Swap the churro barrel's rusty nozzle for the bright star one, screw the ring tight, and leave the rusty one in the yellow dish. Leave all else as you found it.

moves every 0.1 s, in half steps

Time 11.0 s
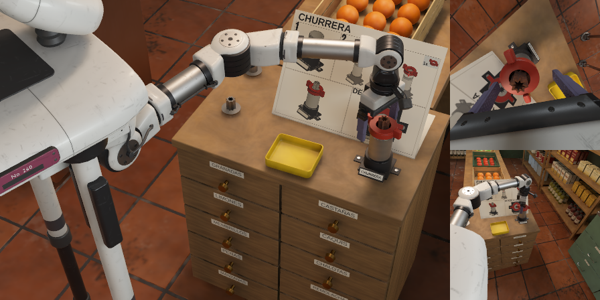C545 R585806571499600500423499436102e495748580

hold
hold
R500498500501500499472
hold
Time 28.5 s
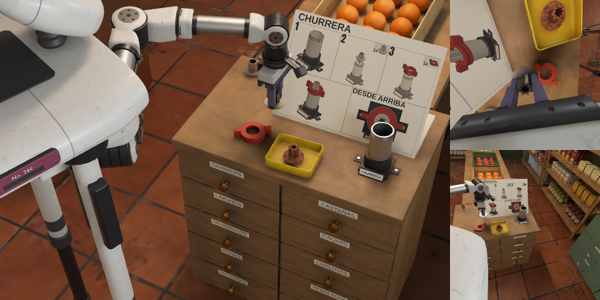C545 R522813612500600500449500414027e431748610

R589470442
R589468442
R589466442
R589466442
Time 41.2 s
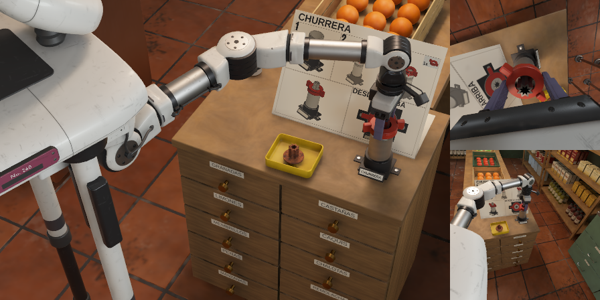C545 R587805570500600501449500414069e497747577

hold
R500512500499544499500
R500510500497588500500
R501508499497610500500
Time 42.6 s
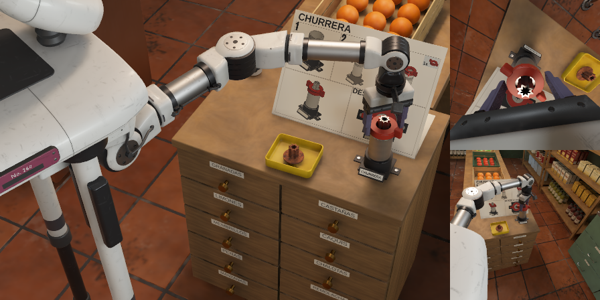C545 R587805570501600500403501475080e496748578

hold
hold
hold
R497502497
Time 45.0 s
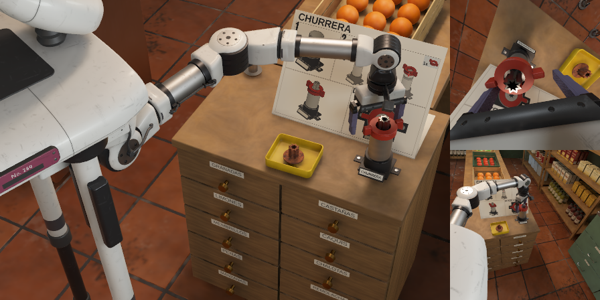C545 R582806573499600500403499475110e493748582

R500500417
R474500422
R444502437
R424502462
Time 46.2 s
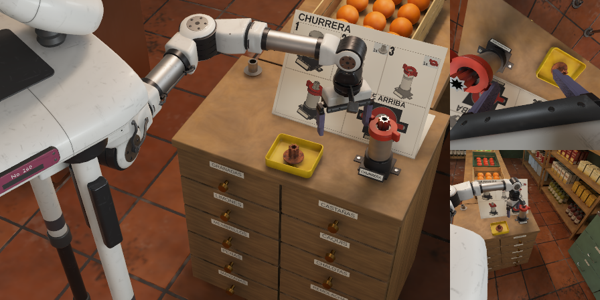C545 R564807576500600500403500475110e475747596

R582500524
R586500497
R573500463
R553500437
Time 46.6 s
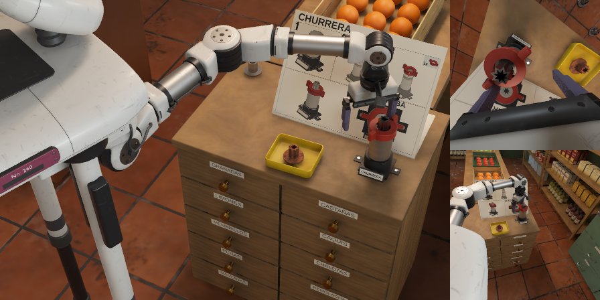C545 R580807576499600500403499475110e490748585

R532500421
R513500415
R483502419
R453500431
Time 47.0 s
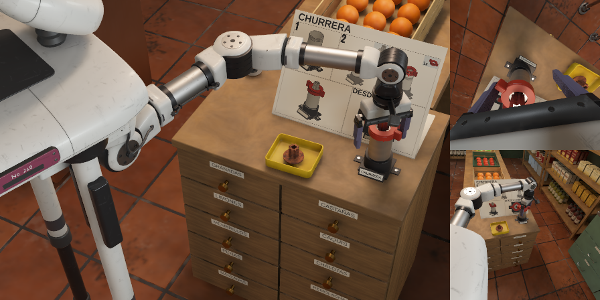C545 R583807560500600500403500475110e494748581

R427500456
R415500485
R418502519
R431502547
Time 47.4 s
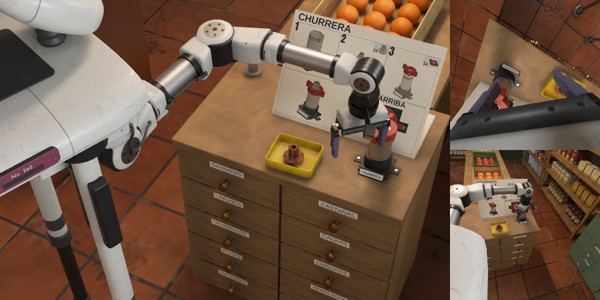C545 R567807555501600500403501475110e483746591

R451502570
R475500580
R503500583
R530500580
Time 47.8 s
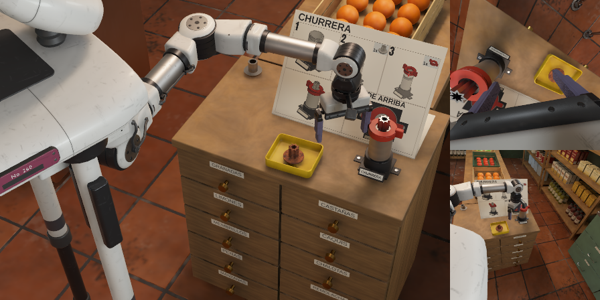C545 R561807571500600500403500475110e474746597

R558502560
R576502535
R571500510
R555500497
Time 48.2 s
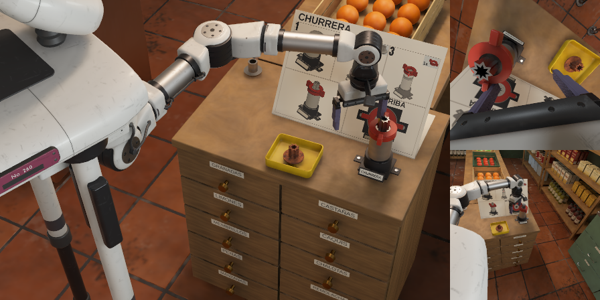C545 R574807579499600500403499475110e484748590

R530500493
R513500496
hold
hold
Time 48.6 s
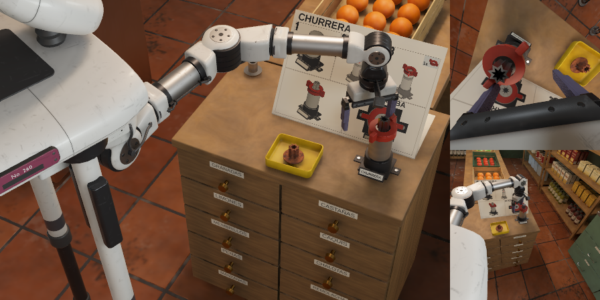C545 R578807579500600500403500475110e488748587

R510500487
R520500475
R523500466
R519500465
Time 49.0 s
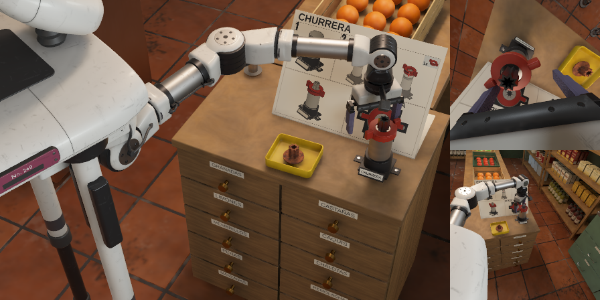C545 R581807575500600500403500475110e491749584

R513500465
R512500466
R509500472
R506498477
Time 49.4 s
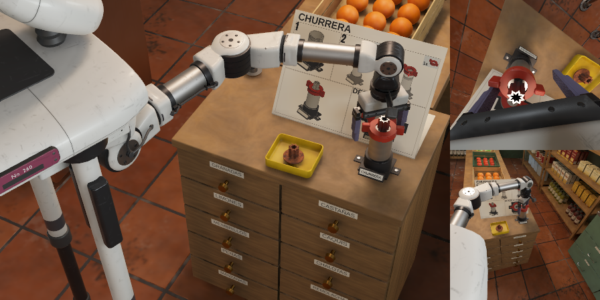C545 R584808569500600500403500475110e494749581

hold
R503500486
hold
hold
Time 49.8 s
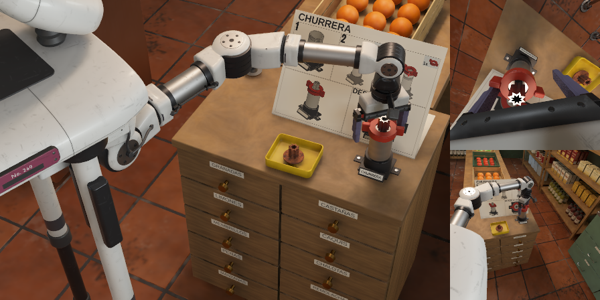C545 R584807568500600501404500473110e494748581

R500498500
R498488507
R498452510
R496416504
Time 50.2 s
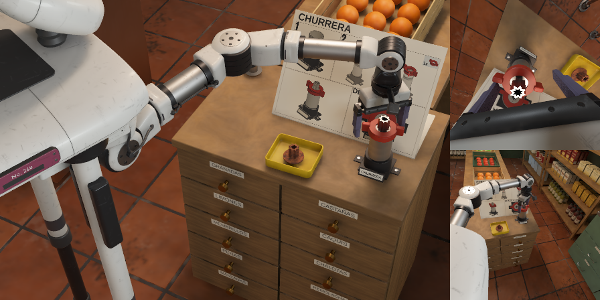C545 R584801569500600500403500475110e494747581

R477404497
R458414488
R439422484
R432428479
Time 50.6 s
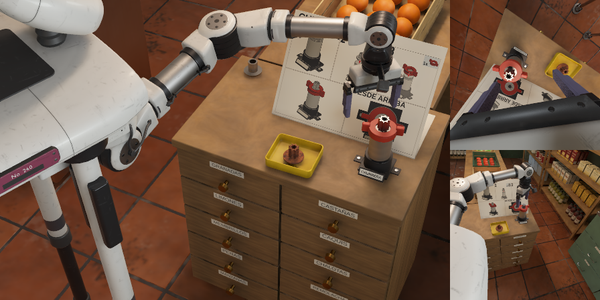C545 R576785567500600500403500475110e488737585

R437444481
R448462484
R469482491
hold
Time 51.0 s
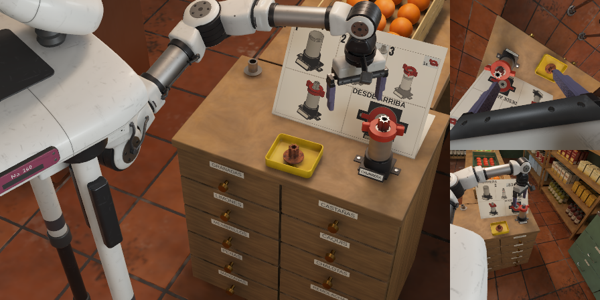C545 R566776564500600500403500475110e479731590

hold
hold
hold
R500500500
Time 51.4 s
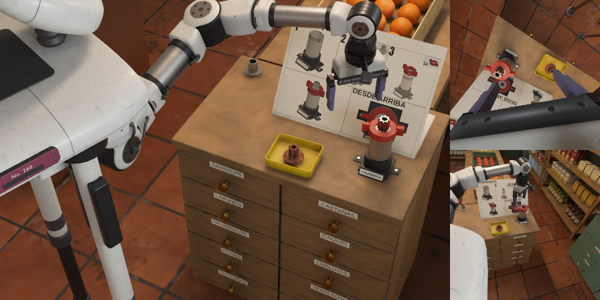C545 R566776564500600500403500475110e480732590

hold
hold
hold
hold
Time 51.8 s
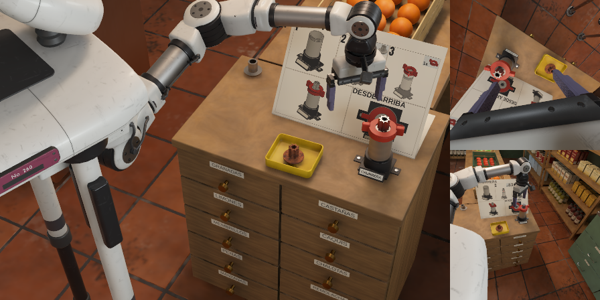C545 R566776564500600500403500475110e480732590

hold
hold
hold
hold
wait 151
done
